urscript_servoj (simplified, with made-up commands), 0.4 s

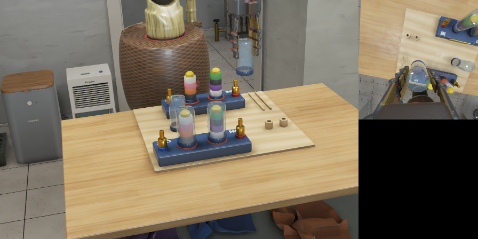R joints 9 10 28 87 -2 55 3, 588 -114 234, 0 -1 -100, -19 -98 1, 53. Torso joints 291. Base. Camera 1724 -1244 769, -72 54 -44, 62 78 -6
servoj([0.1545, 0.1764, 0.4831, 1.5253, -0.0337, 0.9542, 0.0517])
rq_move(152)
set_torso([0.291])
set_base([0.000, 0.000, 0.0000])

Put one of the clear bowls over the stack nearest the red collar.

servoj([0.2197, 0.0135, 0.5192, 1.6948, -0.0362, 0.9126, -0.1591])
rq_move(159)
set_base([0.000, 0.000, 0.0001])
